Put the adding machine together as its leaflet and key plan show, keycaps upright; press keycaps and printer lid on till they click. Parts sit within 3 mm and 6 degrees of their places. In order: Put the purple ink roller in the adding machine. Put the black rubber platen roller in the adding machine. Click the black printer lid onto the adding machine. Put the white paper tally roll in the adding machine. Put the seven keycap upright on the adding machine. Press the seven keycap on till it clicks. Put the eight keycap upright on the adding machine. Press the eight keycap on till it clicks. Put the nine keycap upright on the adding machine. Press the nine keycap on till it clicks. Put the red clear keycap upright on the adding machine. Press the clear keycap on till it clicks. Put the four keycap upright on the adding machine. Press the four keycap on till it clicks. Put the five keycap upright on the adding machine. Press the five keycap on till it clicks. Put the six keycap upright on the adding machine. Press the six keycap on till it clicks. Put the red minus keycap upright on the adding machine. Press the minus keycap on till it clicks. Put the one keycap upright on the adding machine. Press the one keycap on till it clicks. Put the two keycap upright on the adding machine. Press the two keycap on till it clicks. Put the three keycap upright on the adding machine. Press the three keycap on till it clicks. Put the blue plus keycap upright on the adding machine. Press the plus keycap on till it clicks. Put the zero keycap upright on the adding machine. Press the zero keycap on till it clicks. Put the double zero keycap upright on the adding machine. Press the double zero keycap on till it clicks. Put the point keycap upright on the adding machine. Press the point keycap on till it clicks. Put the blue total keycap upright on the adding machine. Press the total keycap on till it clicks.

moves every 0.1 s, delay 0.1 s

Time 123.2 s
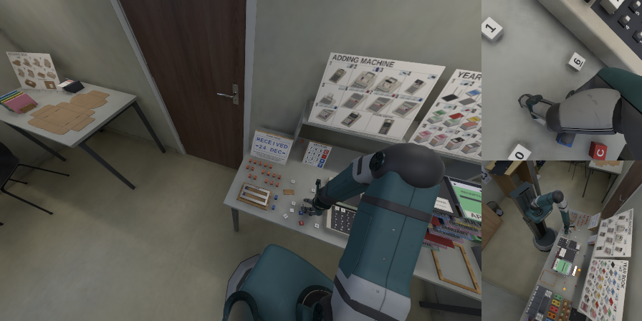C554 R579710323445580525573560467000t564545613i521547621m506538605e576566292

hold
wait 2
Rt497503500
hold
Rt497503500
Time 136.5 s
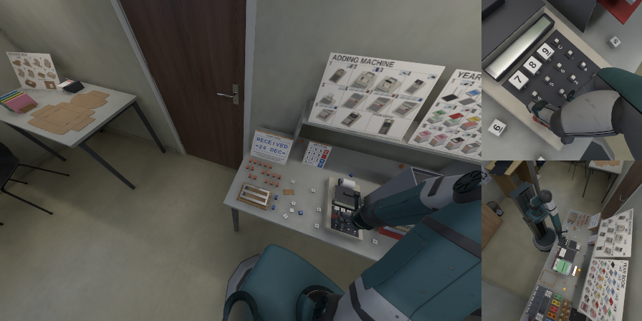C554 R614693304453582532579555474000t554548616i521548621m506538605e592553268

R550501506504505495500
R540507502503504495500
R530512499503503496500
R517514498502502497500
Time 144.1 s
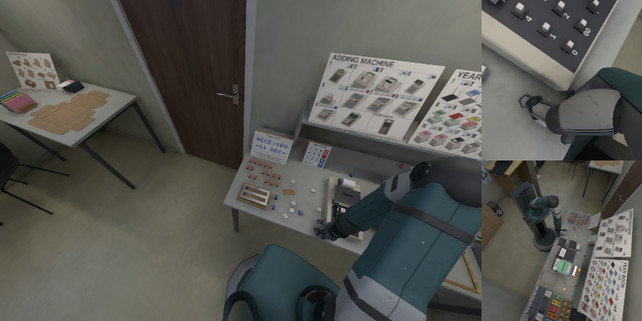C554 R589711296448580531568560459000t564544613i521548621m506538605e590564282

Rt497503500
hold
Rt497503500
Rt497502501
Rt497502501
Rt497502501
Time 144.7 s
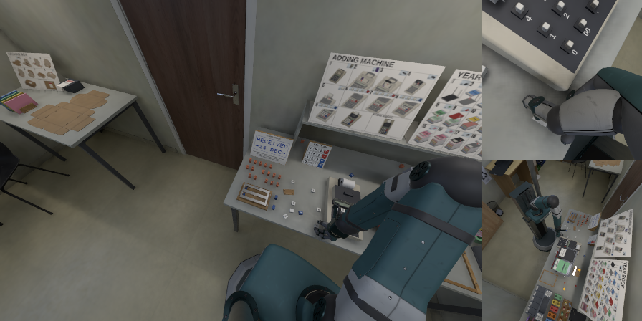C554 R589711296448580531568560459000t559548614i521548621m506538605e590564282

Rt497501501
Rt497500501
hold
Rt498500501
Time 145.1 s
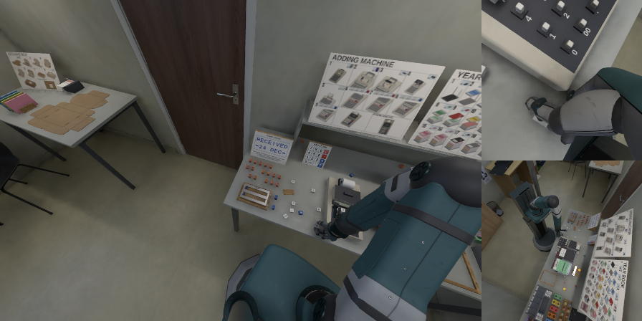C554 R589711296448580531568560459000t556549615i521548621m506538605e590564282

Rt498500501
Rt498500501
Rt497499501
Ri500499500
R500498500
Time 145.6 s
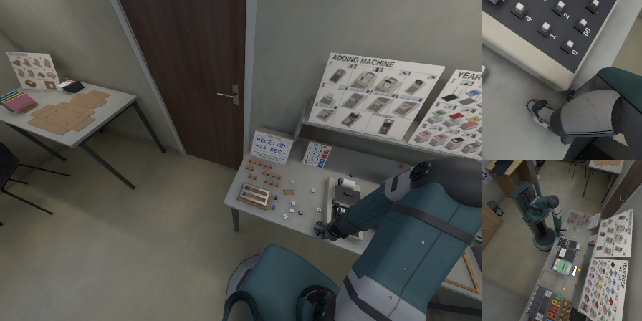C554 R589711296448580531568560459000t554548616i521548621m506538605e590564282

R501486500
R503472501501500499500t499501500
R515463505504500497500
R529462512507499494500t499502500
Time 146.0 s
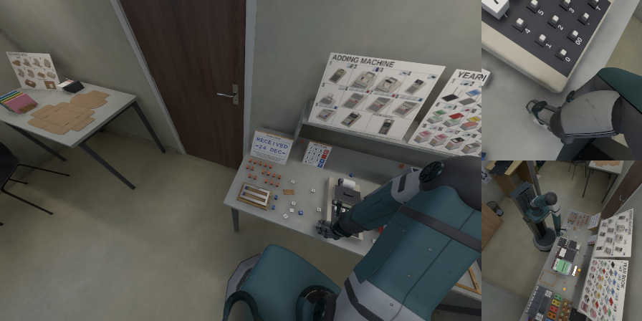C554 R590703297449580532569560459000t554547616i521547621m506538605e587558279

R542472519508496492500
R546485524508494492500
R540499521506495492500
R531509514506499493500
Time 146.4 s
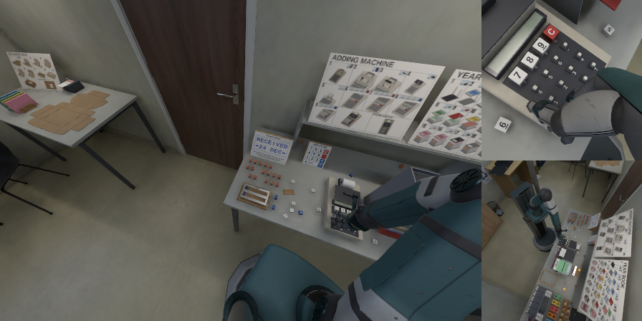C554 R607693305456581538577556470000t554549616i521547621m506538605e587551270

R518513507
R508513502
hold
R500503499
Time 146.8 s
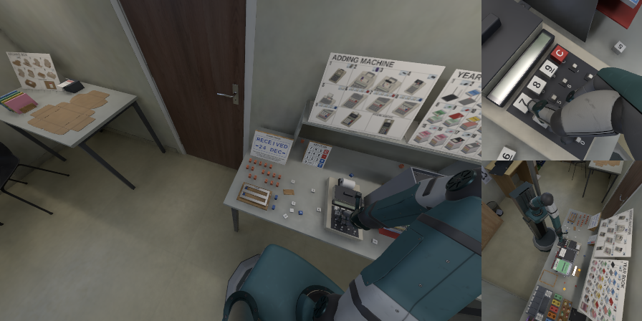C554 R614698308460582541580553472000t554549616i521547621m506538605e592557272

hold
hold
R500501500500496499500
R501502500500493498500
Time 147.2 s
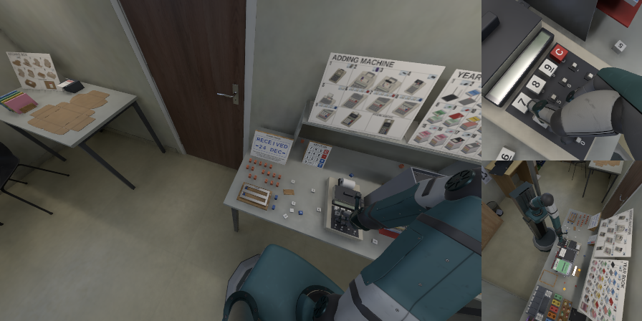C554 R614699307459582541581553474000t554549616i521547621m506538605e592557272

R501503500500494498500
R500503500
R500502501
R501501501
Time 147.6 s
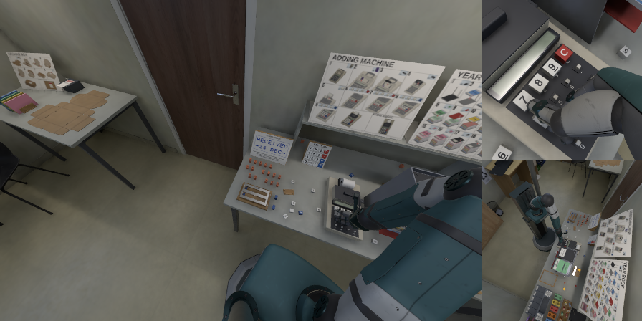C554 R614700307459583538583551478000t554549616i521547621m506538605e593558273

R501501501
R501501500
R500501500
hold
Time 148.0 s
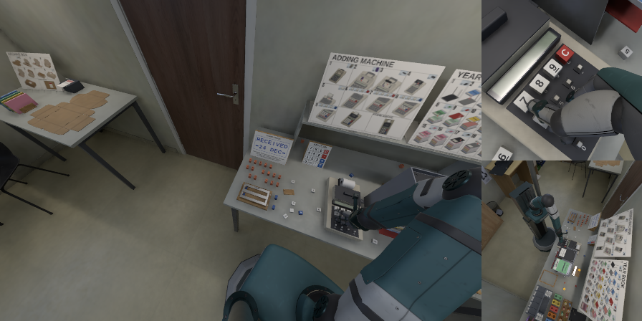C554 R614700308459583538583551478000t554549616i521547621m506538605e593558273

hold
Rt502496501i500501500
hold
Rt502496501m500500499
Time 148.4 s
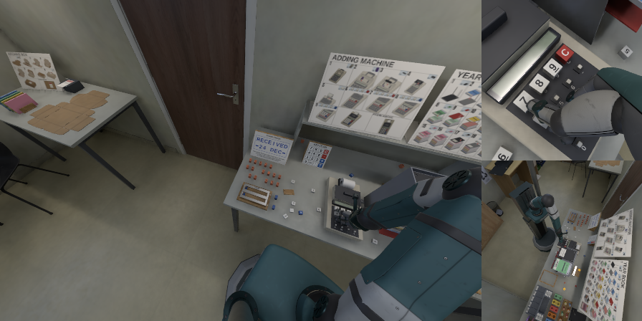C554 R614700308459583538583551478000t555547616i521547621m506538605e593558273

Rt502497500
Rt502499500
Rt502500499m500500501
Rt502501499m500500501
Rt502501499
hold
Rt502501499
hold
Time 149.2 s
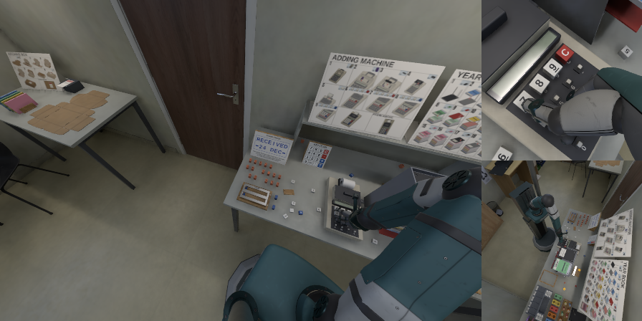C554 R614700308459583538583551478000t560545615i521548621m506537605e593558273

Rt502500499
R500499500t509502495
R500491500m499501500
R501483501t506501497m499500500
R504483506t500499500
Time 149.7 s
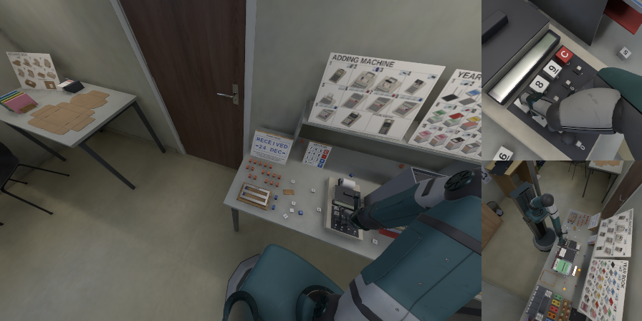C554 R614698308459583538583551478000t568547611i521548621m505538605e593557272

R506489511500499500500t497498502
R506499511t497498502
R503506506m501500500
R501509502t499499501
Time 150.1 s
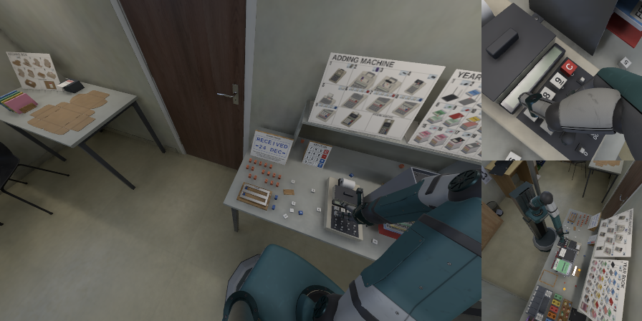C554 R617695311459583538583552478000t566545612i521548621m505538605e591555271

R500509500
R500507499t499500500
R499507499i500501501
R499507499i500504503
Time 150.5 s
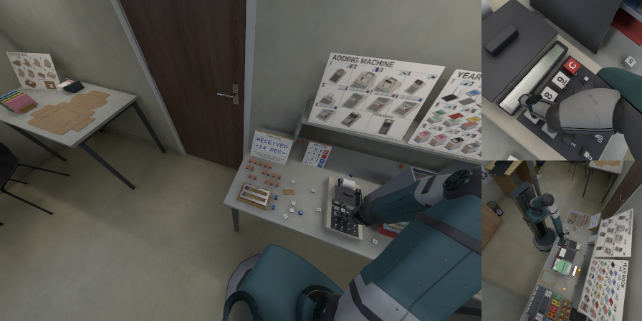C554 R617698311459583538583551479000t565545613i520544619m506538605e592557273

R499507500i501508505
R499506500i501514506
Ri502519508
R498505500499500501500i502519508
hold
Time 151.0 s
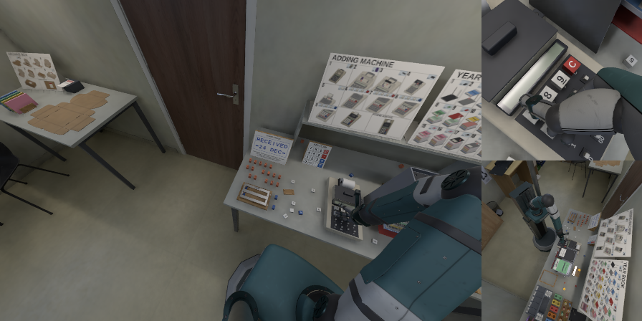C554 R617699312459583538583551479000t564545613i520541618m506538605e593558274

R499505500i502519508
R499503500
R499493501
R499481501
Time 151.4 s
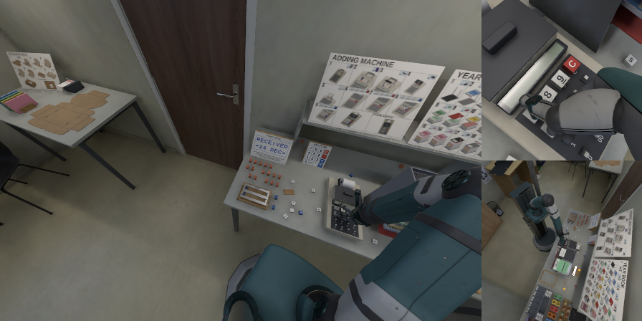C554 R617697311458583538583552478000t564545613i521546621m506538605e592557273

R500470500i501517505
R500466499i500504500
R500476500i499492497
Ri499488496
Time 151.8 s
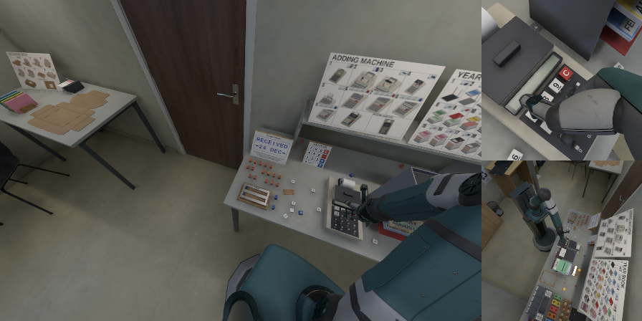C554 R617686311458583538583552478000t564545613i521558625m506538605e587549267

Ri499489496
hold
R500500498501500499500t489495506i498506502m500499487
R504498491505502494500t462481512i496524504m500506469
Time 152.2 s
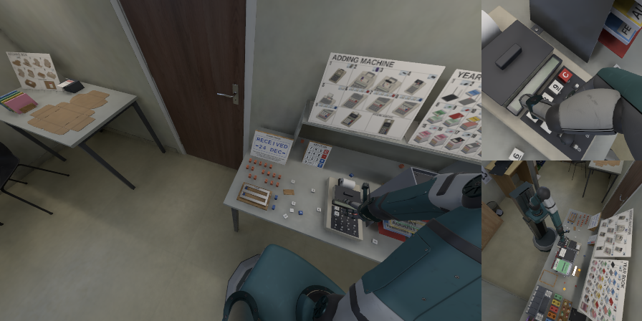C554 R617686311458583538583552478000t564545613i520548621m506538605e586549267

R509498481510505489500t457477511i496523504
R518501468514510485500m500507483
R527505459516515483500
R533510454515519484500t491497500i498501500
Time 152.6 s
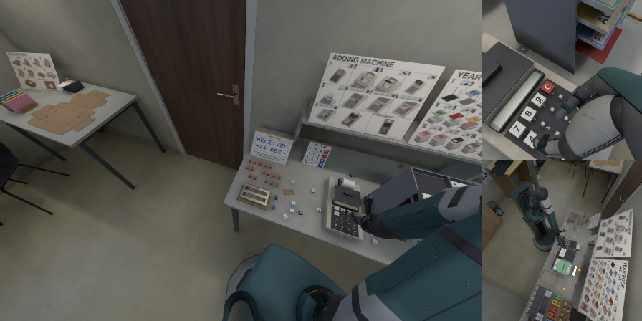C554 R623685303476581553588541477019t522524625i517571626m506543574e588548263

R536515453514520485500
R537518453513520485500
R537520454513520484500
R532524460512516481500
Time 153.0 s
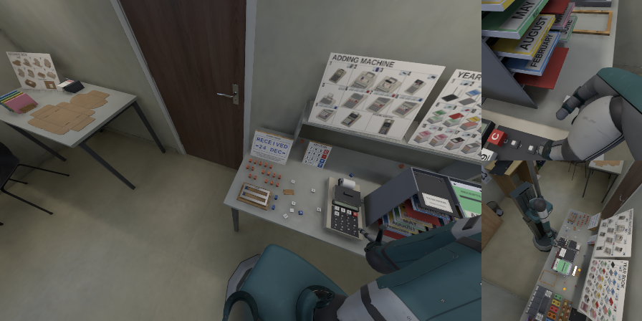C554 R637691285510570570587528460021t515522625i515572626m506544574e604557259

R525528468510511479500
R514528479508506479500
R506524489506502480500
R501519494503500485500
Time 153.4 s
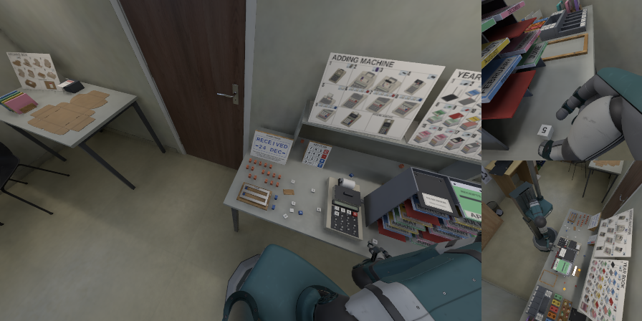C554 R647700275537554576587510451021t515522625i515572626m506544574e623583257

R500513496502500490500
R500507498
R500503499501500498500
hold
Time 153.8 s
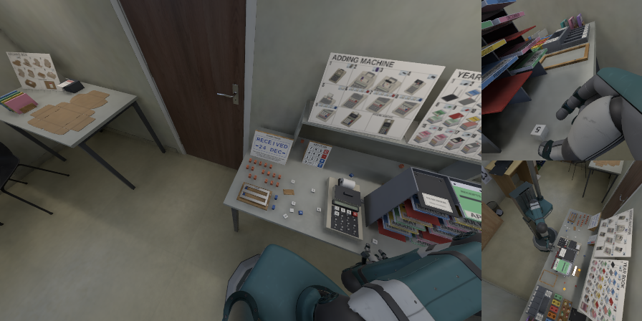C554 R647705274543547577587500451021t515522625i515572626m506544574e628600257

hold
R508503507500499499500
R516505514500498499500
R519508517500498500500
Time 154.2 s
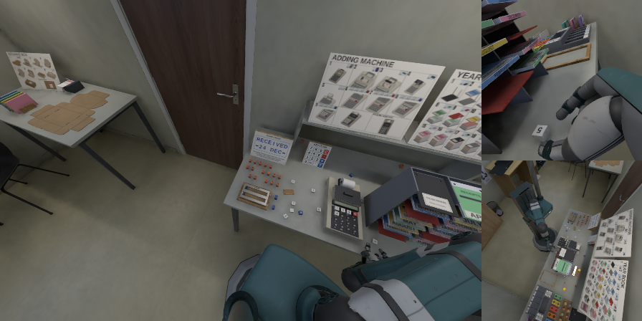C554 R650706277543547577588499452021t515522625i515572626m506544574e628600258

R517509515500498501500
R512510510
R507509506
R503506502
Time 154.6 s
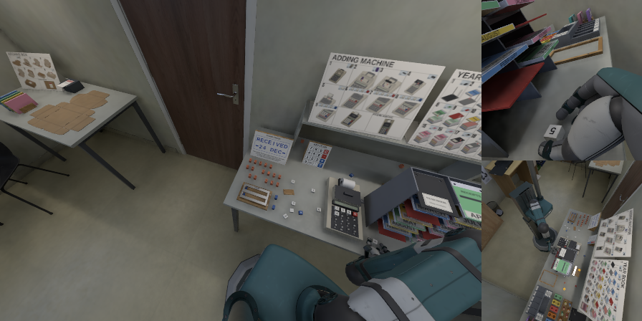C554 R655709281541547578589500454021t515522625i515572626m506544574e627601260

hold
hold
hold
Rt500507500i500494500
hold
